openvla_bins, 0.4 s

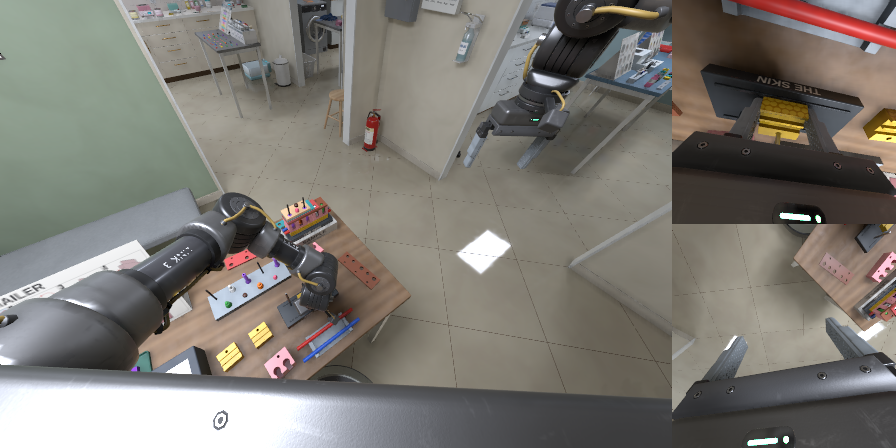R 358 -140 500, 0 62 78, -100 -3 3, 110. L -88 271 780, -17 40 90, -82 45 -35, 59. Base. Camera 1620, 0 -62 -78

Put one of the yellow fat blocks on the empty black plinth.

128 128 128 128 128 128 255 128 128 128 128 128 128 164 128 128 128
